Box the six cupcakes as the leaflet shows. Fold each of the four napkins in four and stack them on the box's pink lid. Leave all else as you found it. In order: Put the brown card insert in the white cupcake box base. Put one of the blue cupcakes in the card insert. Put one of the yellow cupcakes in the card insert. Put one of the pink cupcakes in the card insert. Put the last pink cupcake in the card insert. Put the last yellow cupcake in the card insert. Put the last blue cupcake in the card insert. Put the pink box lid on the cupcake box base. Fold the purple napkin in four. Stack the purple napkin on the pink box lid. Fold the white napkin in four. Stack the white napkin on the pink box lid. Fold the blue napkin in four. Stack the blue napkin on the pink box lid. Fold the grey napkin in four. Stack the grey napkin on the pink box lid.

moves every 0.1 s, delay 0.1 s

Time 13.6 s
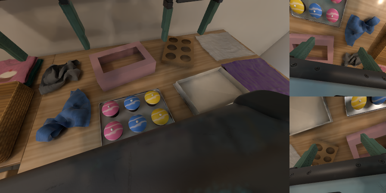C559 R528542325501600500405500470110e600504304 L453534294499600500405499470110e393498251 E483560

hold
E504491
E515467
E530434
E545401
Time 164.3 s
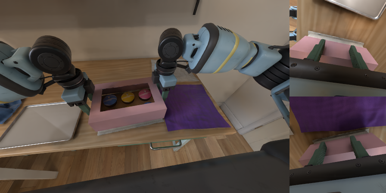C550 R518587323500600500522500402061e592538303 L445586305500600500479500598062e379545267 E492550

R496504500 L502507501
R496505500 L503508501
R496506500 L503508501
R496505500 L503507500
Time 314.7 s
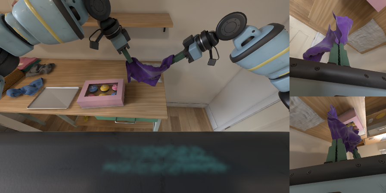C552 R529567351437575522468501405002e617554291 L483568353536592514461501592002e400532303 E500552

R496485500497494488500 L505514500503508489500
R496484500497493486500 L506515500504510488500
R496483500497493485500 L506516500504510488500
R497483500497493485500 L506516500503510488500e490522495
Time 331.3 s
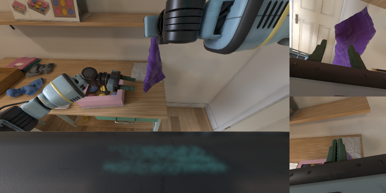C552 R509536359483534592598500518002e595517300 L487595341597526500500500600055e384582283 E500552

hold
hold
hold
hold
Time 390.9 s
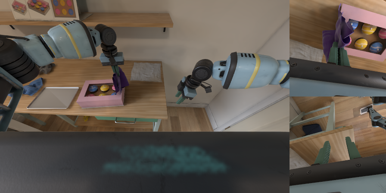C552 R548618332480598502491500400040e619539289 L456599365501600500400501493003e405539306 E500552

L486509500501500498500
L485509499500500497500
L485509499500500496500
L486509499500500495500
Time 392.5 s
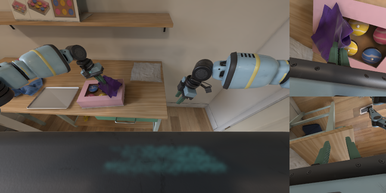C552 R548618332480598502491500400040e619539289 L431615363533594502406533494003e382553292 E500552

L486508499501500493500
L486509499500500492500
L487508499500500492500
L486509499501500493500
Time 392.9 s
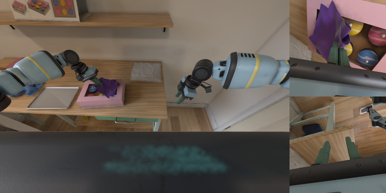C552 R548618332480598502491500400040e619539289 L425619363544590503410544494003e379557289 E500552

L486508499501500493500
L486508499501500493500
L487507499501500493500e497504496
L489506499500499494500
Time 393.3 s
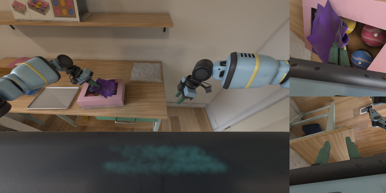C552 R548618332480598502491500400040e619539289 L419623363553585504415553495003e377560286 E500552

L492503500500500496500
L496503499
hold
L499501500
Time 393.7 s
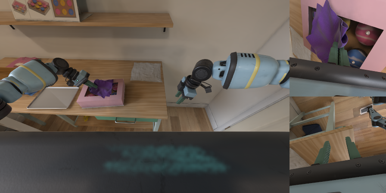C552 R548618332480598502491500400040e619539289 L417624363557582504418557495003e377561286 E500552

hold
hold
L499499500500500500525
L498497500
L497496499
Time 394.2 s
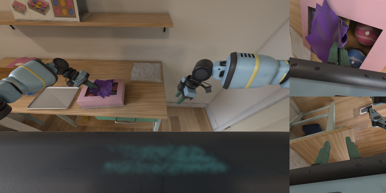C552 R548618332480598502491500400040e619539289 L416623363557582504418558495018e377561286 E500552

L493497499
L492497499
L493497500
L494498500
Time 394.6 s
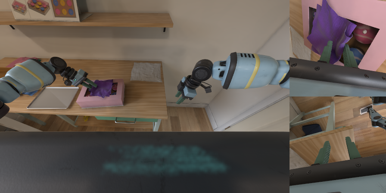C552 R548618332480598502491500400040e619539289 L414622362557582504418557495028e377560285 E500552

L494499500
L493499499
L492499499
L492498500
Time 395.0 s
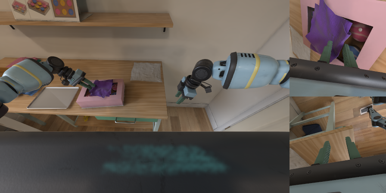C552 R548618332480598502491500400040e619539289 L411622362557582504418557495028e376560285 E500552

L493497500
L494495500
L495495499
L495495499
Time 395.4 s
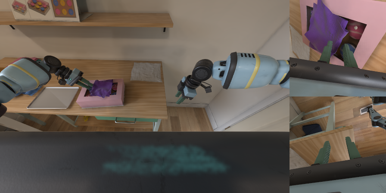C552 R548618332480598502491500400040e619539289 L408620362557582504418557495028e375560284 E500552

L495495499
L494495500
L495495500
L496496500
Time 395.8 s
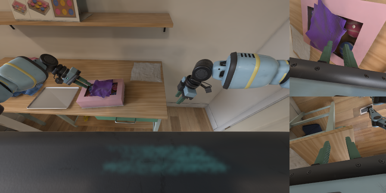C552 R548618332480598502491500400040e619539289 L405618362557582504418557495028e375559284 E500552

L497497499
hold
hold
hold
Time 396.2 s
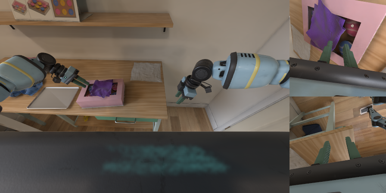C552 R548618332480598502491500400040e619539289 L404617362557582504418557495028e374558283 E500552

L500499500500500501512
L501497500500500502500
L502493500499500505500
L503490499499500508500
L503488498499500510500
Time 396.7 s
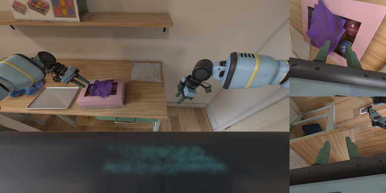C552 R548618332480598502491500400040e619539289 L405615361552585504415553494040e374556283 E500552

L503487498499500511500
L504486498499500511500
L504486498499500511500
L503487498499500510500
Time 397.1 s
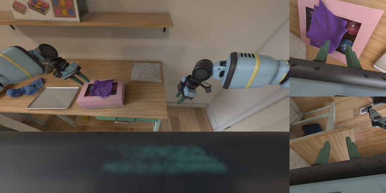C552 R548618332480598502491500400040e619539289 L407609361538592503408538494040e373551284 E500552

L503489498499500509500e502487503
L502492499499500506500
L501495499500500504500
hold
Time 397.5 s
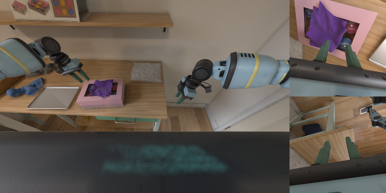C552 R548618332480598502491500400040e619539289 L407605360527596502404527493040e374547285 E500552

hold
hold
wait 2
L500499500
R500499500 L500498500
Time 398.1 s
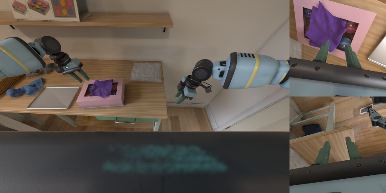C552 R548618332480598502491500400040e619539289 L407604360526597502404526493040e374547284 E500552

R500498500501500500500e504502500 Le497502501
Re505505502 L500499500e495505501
Re506508503 L500500500e493508502
Re507508503 Le493507501
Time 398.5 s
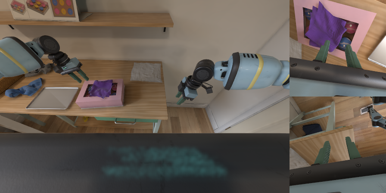C552 R548616329480598502491500400040e621539287 L407603356526597502404526493040e372546282 E500552

R500498500e507511504 Le492510502
Re507512504 Le492512502
Re507514504 Le493515502
R500498500e507515503 Le494516502
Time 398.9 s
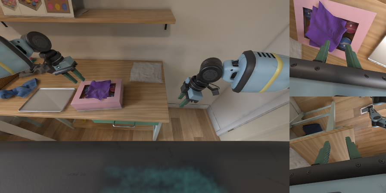C552 R548608321480598502491501400040e624538280 L407595348526597502404526493040e369544274 E500552

Re506517503 Le495517503
Re505517502 Le496517503
Re504515502 Le497515503
R500500500e503514502 L500499500e497515503
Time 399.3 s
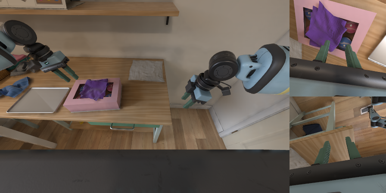C552 R548598313480598503491501400040e626535274 L408585341526597502404526493040e367542268 E500552

Re503517502 Le498518504
Re503517502 Le499518504
R500500500e502515502 L500499500e499515503
Re501514502 L500501499e499515503
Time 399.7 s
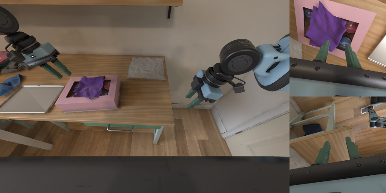C552 R548587308480598503491501400040e627531270 L408574336526597502404526493040e366539265 E500552

Re501515502 Le500516505
Re501514501 L500500500e501515505
R500500500e500511501 Le501511505
R500501500e500508501 L500501500
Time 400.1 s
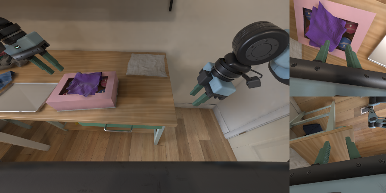C552 R548577304480598503491501400040e627527267 L407564332526597502404526493040e367534262 E500552

Re500505501
R500502500499500500500
Le500505501
R500501500
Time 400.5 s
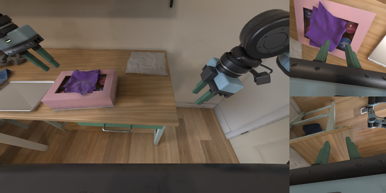C552 R548575304480598502491500400040e627526266 L407561331526597502404526493040e367533262 E500552

hold
hold
hold
R499501500500500500494 L501501500500500500467
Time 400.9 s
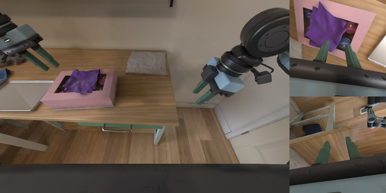C552 R548574303480598502491500400040e627526266 L407561331526597502404526493040e367533262 E500552

R496500501499502501500
R492499503499504502500 L500502499499500500500
R484497507497507503500 L500503498
R476496510496510503500 L501504497
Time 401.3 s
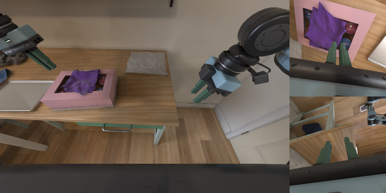C552 R544573305477597501485498401034e625525269 L408561330526597502404526493004e367534262 E500552

R470495513495513504500 L501505496499501500500
R466494514495515506500e477493520 L501505496
R465493514494515506500e477493519 L501505496499500500500
R466493515494515506500e477495518 L501505496499500500500
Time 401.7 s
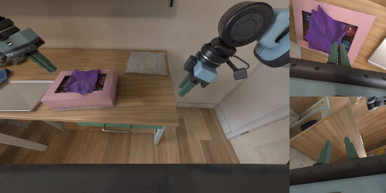C552 R530571311471596499465488407034e615522277 L408563329526597500404526493004e366534261 E500552

R465493515494515506500e477496517 L501505496
R465493515495515506500e476496516 L501505496
R465493515495515506500e476497515 L502505497
R466494514494515506500e476498514 L502505497
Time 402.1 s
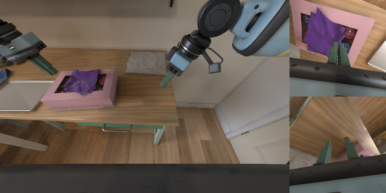C552 R515568318462593499446477419034e605521285 L409566327526597500404526493004e365535260 E500552

R467496514494515506500e476499513 L502504497
R468498514493514506500e477501512 L502505497
R469499513492513507500e481504510 L502505497
R471500512491513508500e483506509 L501504498
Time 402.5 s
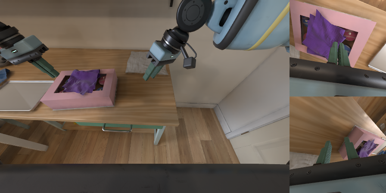C552 R500566324454589498433463436034e595521290 L410567326526597500404526493004e365536259 E500552

R472502512491513508500 L501504498
R472502512492512509500 L502504498
R472503512492512509500 L502505498
R473502512491512508500 L502504498
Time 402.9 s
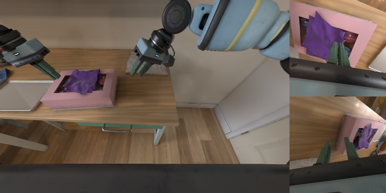C552 R488567329442582497428447455034e587525294 L410569325526597500404526493004e364537258 E500552

R472502512491512508500 L501504498
R472502512491512508500e483508506 L501504499
R472503512491512508500e483508505 L502505499
R472503512491512508500e482509505 L502505498
